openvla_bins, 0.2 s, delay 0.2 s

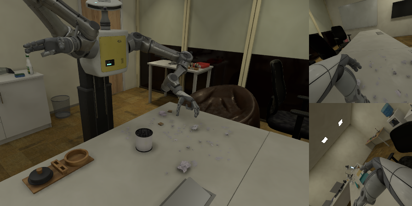R -403 -206 752, 13 42 -90, -99 11 -9, 104, tips 9 -10 133, 26 112 135, 7 113 135, -11 44 72. L 190 68 1214, -7 99 -8, -96 -5 26, 92, tips 10 3 134, 26 -105 136, 7 -105 136, -11 -44 72. Base. Camera 1365, 2 -93 -37

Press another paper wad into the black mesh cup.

128 128 128 128 128 128 255 128 128 128 128 128 128 128 128 128 128 128 128 143 143 139 129 124 127 225 128 128 128 128 128 128 128 128 128 128 128 128 128 128 128
